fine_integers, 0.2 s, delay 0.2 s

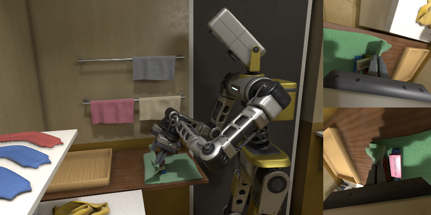R 494 -130 82, 49 7 -87, -86 -13 -50, 3. L 469 36 84, 49 8 -87, 86 13 50, 4. Base. Camera 455 1019 571, -1 -97 -23, -100 2 -3
49356,-12959,8164,-20572,17642,-4694,330,46929,3601,8370,17899,20907,5572,443,0,0,0

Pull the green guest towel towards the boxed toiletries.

51441,-13380,8453,-20556,17630,-4711,12,48917,3204,8655,17899,20907,5573,665,-27,0,0
